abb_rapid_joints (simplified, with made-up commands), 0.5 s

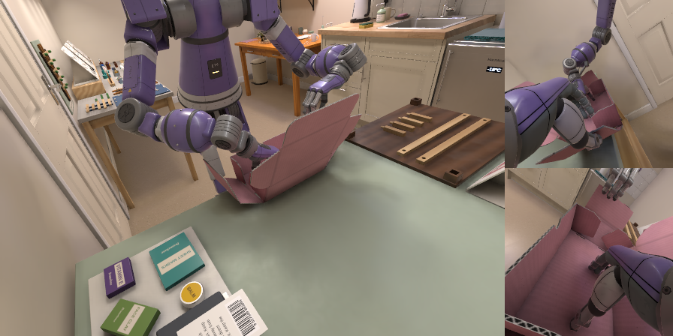R joints 58 27 -56 86 73 -62 -52, 443 -16 796, 1 2 -100, 1 100 2, 94, tips 15 -8 124, 21 101 126, 4 101 125, -13 102 122. L joints 18 37 7 109 95 -86 -68, 363 203 905, 6 -37 -93, -16 91 -37, 38, tips 15 -14 124, 21 -68 125, 4 -67 125, -12 -68 121. Torso joints 469. Base. Camera 1016 -284 1261, -78 29 -56, 43 89 -14
T_ROB_R: MoveAbsJ [58.0,27.2,-56.2,86.0,73.4,-62.2,-52.1], v10, fine, tool0;
T_ROB_R: g_MoveTo 93.5;
T_ROB_R: Set_thumb [15.0,-7.6,124.2];
T_ROB_R: Set_index [21.0,101.0,125.6];
T_ROB_R: Set_middle [4.0,100.9,125.3];
T_ROB_R: Set_ring [-12.8,101.8,121.8];
T_ROB_L: MoveAbsJ [18.3,37.1,7.1,108.7,94.8,-85.6,-68.1], v10, fine, tool0;
T_ROB_L: g_MoveTo 38.4;
T_ROB_L: Set_thumb [15.3,-13.9,124.4];
T_ROB_L: Set_index [21.1,-67.5,125.3];
T_ROB_L: Set_middle [3.9,-67.1,125.2];
T_ROB_L: Set_ring [-12.4,-68.2,121.3];
Set_torso [469.0];
Set_base [0.0,0.0,0.0];

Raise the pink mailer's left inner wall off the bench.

T_ROB_R: MoveAbsJ [58.1,26.7,-56.9,84.7,72.4,-62.3,-51.6], v20, fine, tool0;
T_ROB_R: g_MoveTo 90.3;
T_ROB_R: Set_thumb [17.0,-5.0,124.6];
T_ROB_R: Set_middle [2.0,99.9,126.3];
T_ROB_R: Set_ring [-12.7,101.0,121.4];
T_ROB_L: MoveAbsJ [24.7,38.2,1.1,109.7,90.7,-86.9,-63.1], v60, fine, tool0;
T_ROB_L: g_MoveTo 27.9;
T_ROB_L: Set_thumb [14.2,-15.7,124.2];
T_ROB_L: Set_index [21.1,-58.1,125.3];
T_ROB_L: Set_middle [3.9,-57.4,125.2];
T_ROB_L: Set_ring [-12.4,-60.3,121.3];
Set_base [-0.1,0.0,0.0];
